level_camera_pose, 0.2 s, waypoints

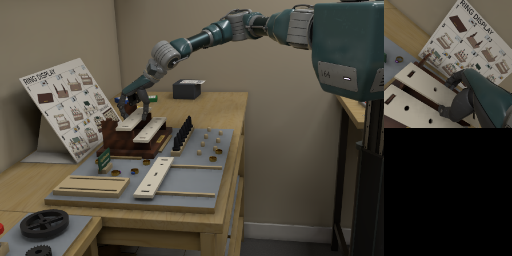R -198 365 1291, -3 100 1, -99 -3 16, 42, tips 15 18 124, 24 75 126, 6 75 125, -10 43 56, -22 42 51. Base. Camera 478, -1 30 95, 100 4 0
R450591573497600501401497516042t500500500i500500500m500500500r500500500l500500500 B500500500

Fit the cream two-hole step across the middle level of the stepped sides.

R451593573496600501402496517019t501511498i500494499m500494499l501499501 B500500499
